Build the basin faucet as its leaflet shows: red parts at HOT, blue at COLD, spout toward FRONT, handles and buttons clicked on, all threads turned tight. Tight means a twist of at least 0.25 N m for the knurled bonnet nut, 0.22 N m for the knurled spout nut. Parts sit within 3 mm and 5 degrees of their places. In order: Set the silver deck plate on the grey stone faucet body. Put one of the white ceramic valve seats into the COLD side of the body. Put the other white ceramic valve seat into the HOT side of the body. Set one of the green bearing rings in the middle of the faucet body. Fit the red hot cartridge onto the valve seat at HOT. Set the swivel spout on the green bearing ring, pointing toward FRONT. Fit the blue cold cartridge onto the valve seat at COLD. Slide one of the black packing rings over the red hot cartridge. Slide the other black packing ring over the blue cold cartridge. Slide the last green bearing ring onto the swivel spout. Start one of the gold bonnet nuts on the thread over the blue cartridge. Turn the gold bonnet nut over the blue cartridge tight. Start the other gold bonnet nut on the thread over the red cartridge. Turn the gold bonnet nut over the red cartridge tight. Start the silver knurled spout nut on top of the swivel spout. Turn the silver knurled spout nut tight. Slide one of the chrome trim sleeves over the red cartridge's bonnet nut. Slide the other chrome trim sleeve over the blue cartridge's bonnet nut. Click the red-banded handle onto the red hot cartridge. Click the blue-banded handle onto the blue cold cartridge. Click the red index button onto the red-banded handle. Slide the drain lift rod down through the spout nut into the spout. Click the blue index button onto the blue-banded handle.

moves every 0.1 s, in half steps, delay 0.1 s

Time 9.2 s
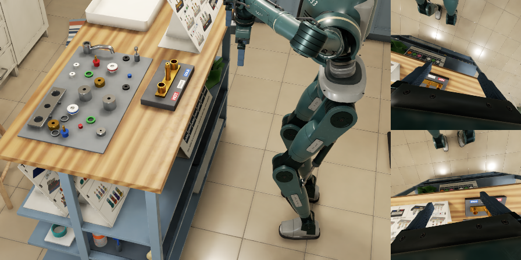C545 R533807706500600500484500401110e564761773 L538797632500600500484500401110e577734568

hold
B502501502
B506504509
B512507518
B519511527
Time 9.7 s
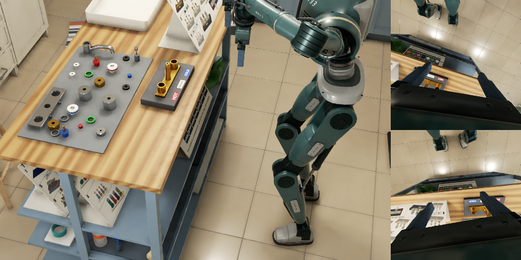C545 R531807704500600500486500401110e562761772 L537796630500600500486500401110e577734567

B525515535
B530519543
B535523551
B539526558
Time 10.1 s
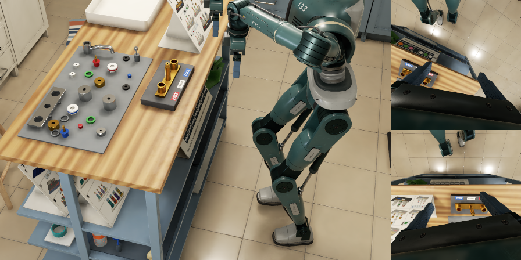C545 R516807687500600500497500400110e542761759 L531797614500600500497500400110e577734557

B543529564
B546531569
B549533573
B551535577
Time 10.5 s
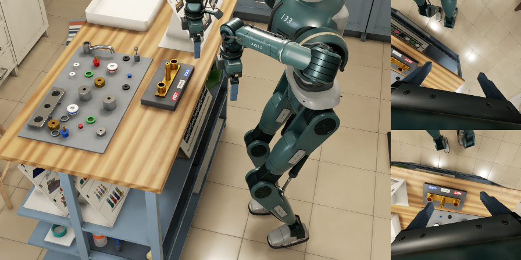C545 R496807653500600500517500401110e508761731 L524797585500600500517500401110e581734539

B553536580
B554537581
B555538583
B555538582
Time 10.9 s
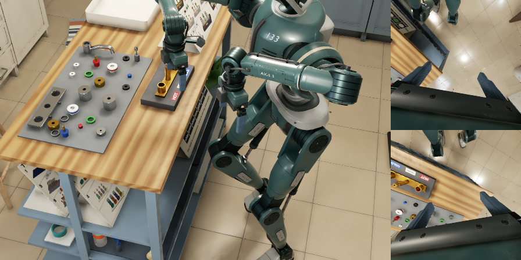C545 R480807608500600500540500408110e474761687 L524797549500600500540500408110e591734518

B553537580
B552535578
B549533574
B547532570
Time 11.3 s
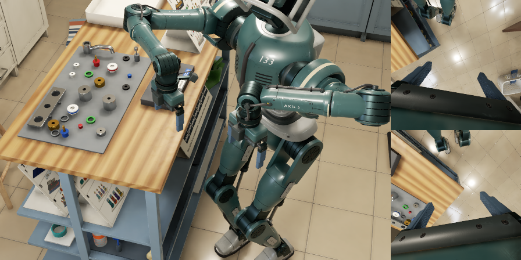C545 R476807560500600500561500421110e451761635 L533797513500600500561500421110e605734499

B543529565
B540526559
B535523552
B531520545
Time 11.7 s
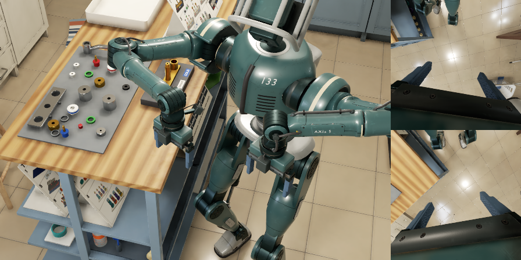C545 R482807523500600500575500433110e443761590 L546797487500600500575500434110e620734487

B525516537
B520512529
B514508520
B508504511
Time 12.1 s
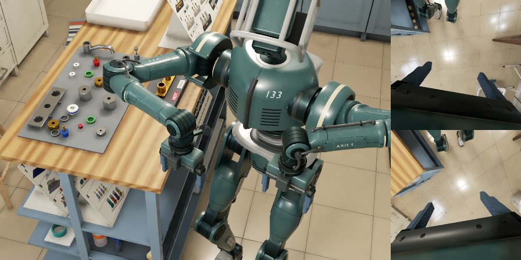C545 R488807503500600500581500442110e442761562 L556797474500600500581500442110e630734481

hold
hold
hold
hold
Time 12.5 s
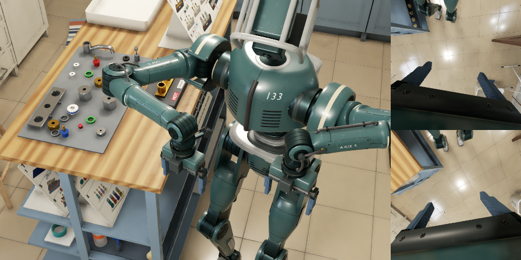C545 R488807501500600500582500443110e442761558 L556797474500600500582500443110e632734480

hold
R500504500 L500504500
R500516500e500516500 L500516500e500516500
R500532500e500534500 L500532500e500534500
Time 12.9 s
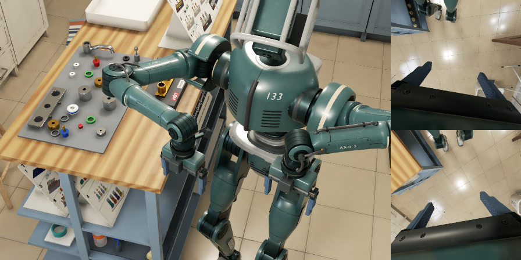C545 R488808501500600500582500443110e442761558 L556797473500600500582500443110e632734480

R500546500e500544500 L500546500e500544500
R500550500e500546500 L500550500e500544500
R500548500e500546500 L500548500e500544500
R500538500e500540500 L500538500e500544500
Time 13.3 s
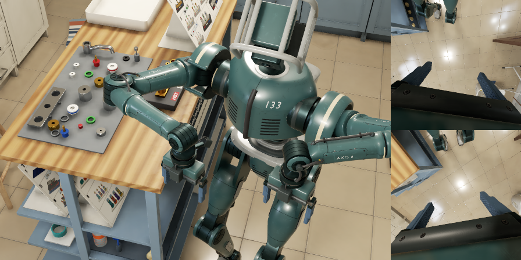C545 R488818501500600500582500443110e441770558 L557807473500600500582500443110e632742480

R500522500e500528500 L500522500e501532501
hold
hold
hold
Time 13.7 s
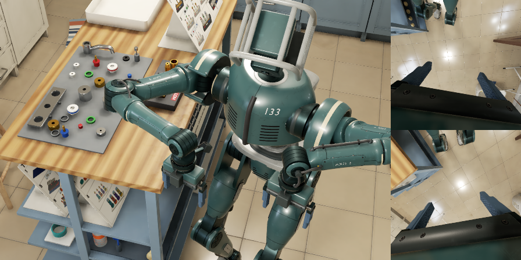C545 R488822501500600500582500443110e442776558 L557811473500600500582500443110e632749480

hold
hold
R486502509500508500462
R467504518500516500500
R445508530499524501500
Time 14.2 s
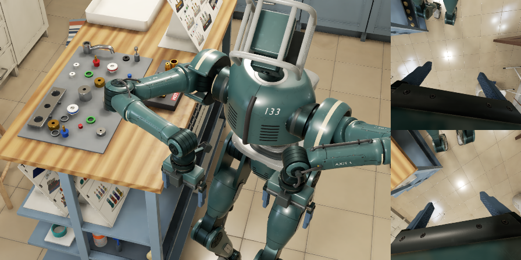C545 R487822502500600500581500441106e441776559 L557811473500600500582500443110e632749480

R429510541499532501500
R422512545499538501500
R421512547499538501500
R421512547500538500500
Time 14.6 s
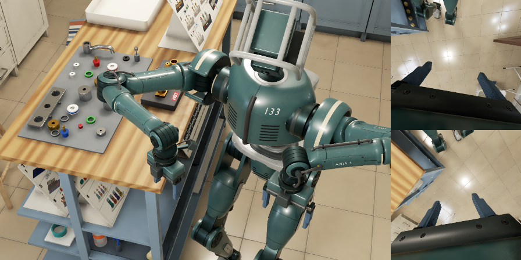C545 R473824510499600499565500424072e434778572 L557811473500600500582500443110e632749480

R420512548500538500500e477506580
R418512550499538501500
R420512551499536501500
R420514557499536501500
